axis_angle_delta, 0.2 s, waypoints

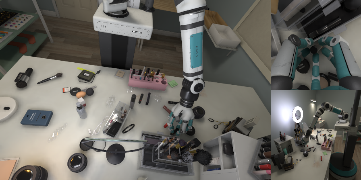R 608 396 66, 50 0 -87, -87 0 -50, 30, tips 0 -23 146, 22 -7 147, 14 19 147, -14 19 146, -22 -7 147. Base. Camera 836 111 661, -60 8 -80, -6 99 14

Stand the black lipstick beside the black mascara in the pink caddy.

position: 0.0 0.0 0.0; gripper: 2.0; thumb: 0.0 0.5 0.0; index: -0.5 0.2 0.0; middle: -0.3 -0.5 0.0; ring: 0.3 -0.4 0.0; little: 0.5 0.2 0.0
base: 0.0 0.0 0.0
